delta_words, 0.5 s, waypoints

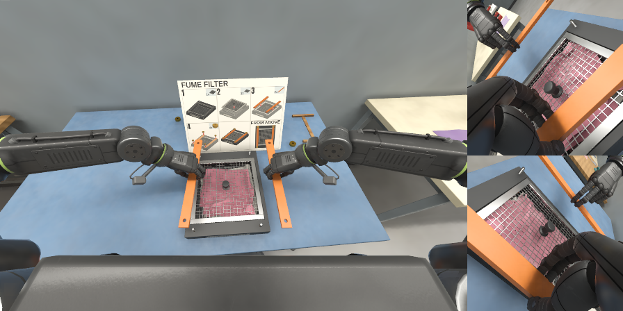R 143 464 241, 0 99 10, -100 0 0, 22, tips 11 22 104, 19 56 105, 5 57 105, -9 36 47, -18 35 43. L -136 464 241, 1 99 11, -100 1 0, 22, tips 13 -22 104, 20 -57 105, 5 -57 105, -8 -36 47, -18 -35 43. Base. Head 0 55. Camera 582, 0 82 57, 100 0 0

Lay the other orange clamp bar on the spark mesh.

R right 1 up 1 near 1 tipaway 0 close 15t505529489i499485495m500486494r500499500l500500500 L right 1 up 1 near 1 tipaway 0 close 15t503475491i498513496m500512495r500500500l501501500 B494510542
